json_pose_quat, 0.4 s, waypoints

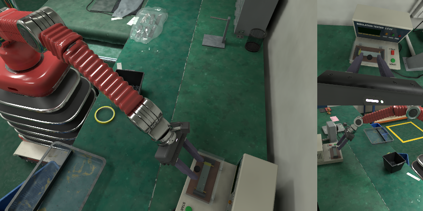R 891 -334 101, 63 -10 -77, -16 -99 0, 54. Camera 839 -632 827, -15 57 -81, 97 24 0
{"arm": {"position": [0.891, -0.334, 0.101], "rotation": [0.025, 0.937, -0.075, 0.340], "gripper": 0.054}}

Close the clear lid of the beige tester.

{"arm": {"position": [0.852, -0.322, 0.161], "rotation": [0.024, 0.942, -0.075, 0.327], "gripper": 0.071}}
